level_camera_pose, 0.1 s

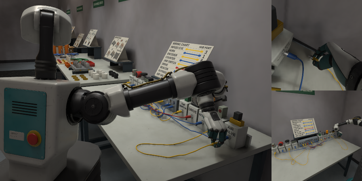R 359 470 798, 0 100 1, 32 1 -95, 9, tips 15 34 124, 24 58 126, 6 58 125, -10 41 59, -21 40 54. Base. Camera 522, 1 29 96, 100 -3 0
R590617449500600501532501405009t500500500i500500500m500500500r500500500l500500500 B500500500

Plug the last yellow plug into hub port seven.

R585613460499600500522500403000t503522491i498489496m499490495r500501499l500501499
